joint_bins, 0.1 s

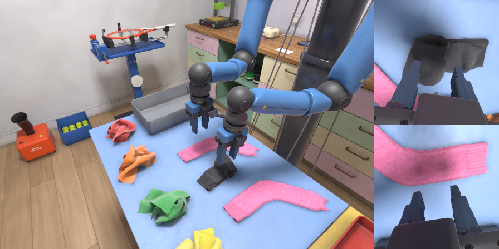R joints -16 9 98 0 -107 -74, 472 -100 102, 0 0 -100, 100 0 0, 40. L joints -22 8 95 -2 -97 107, 478 63 80, 11 -1 -99, 99 -8 11, 46. Torso joints 757. Base. Camera 850 402 607, -42 -66 -62, -83 56 -3

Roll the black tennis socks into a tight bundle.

128 128 128 128 128 128 107 125 118 136 124 140 133 140 128 128 128 128
